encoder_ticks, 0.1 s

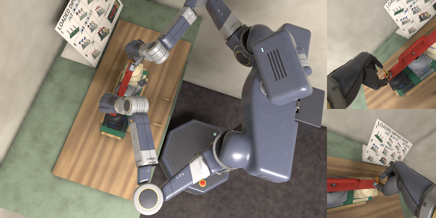R joints 27 98 -97 99 59 -89 103, 531 -119 229, 3 -1 -100, 88 -48 3, 3, tips 15 33 124, 16 58 126, 6 45 63, -10 42 56, -22 42 51. L joints 42 92 -88 103 62 -69 56, 532 122 243, 0 0 -100, -99 17 0, 20, tips 15 -22 124, 15 -71 126, 6 -43 74, -10 -40 66, -22 -39 60. Torso joints 674. Base. Camera 325 456 1343, 1 -34 -94, -95 -30 10
2354,3165,944,3171,2717,1030,3215,3,15,33,124,16,58,126,6,45,63,-10,42,56,-22,42,51,2528,3092,1051,3216,2755,1259,2684,20,15,-22,124,15,-71,126,6,-43,74,-10,-40,66,-22,-39,60,674,0,0,2048

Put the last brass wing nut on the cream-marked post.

2361,3161,933,3188,2692,1045,3212,1,16,45,120,18,47,122,6,45,63,-11,43,55,-21,41,51,2528,3092,1051,3216,2755,1259,2684,20,15,-23,125,15,-71,126,6,-43,74,-10,-40,66,-21,-39,60,674,0,0,2048
